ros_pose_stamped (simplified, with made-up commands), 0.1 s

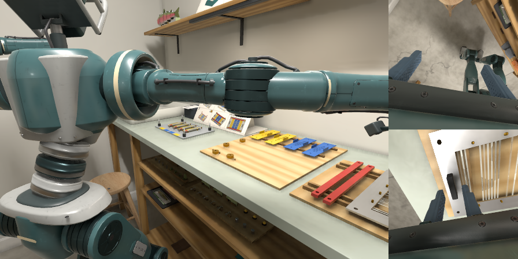R -17 -806 67, -1 0 -100, 80 -60 0, 32. L 365 370 236, 0 0 -100, 0 -100 0, 110. Base. Camera -458 -530 327, 92 29 -28, 29 -96 -3
right_pose: {position: {x: -0.0174, y: -0.8057, z: 0.0672}, orientation: {x: -0.895, y: -0.445, z: 0.002, w: 0.001}}
right_gripper: {position: 0.0320}
left_pose: {position: {x: 0.3647, y: 0.3696, z: 0.2355}, orientation: {x: 1.000, y: 0.001, z: 0.000, w: 0.000}}
left_gripper: {position: 0.1100}
base: {forward: 0.0000, left: 0.0000, turn_left: 0.000}

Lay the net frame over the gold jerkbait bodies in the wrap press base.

right_pose: {position: {x: -0.0174, y: -0.8057, z: 0.0642}, orientation: {x: -0.895, y: -0.445, z: 0.003, w: 0.000}}
